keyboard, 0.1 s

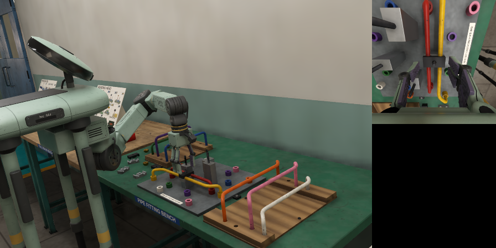R -79 557 1395, 0 100 0, -78 0 -62, 65. Base. Camera 652, -4 27 96, 99 13 0

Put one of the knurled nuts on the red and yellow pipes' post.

> a3 r10 w14 x24
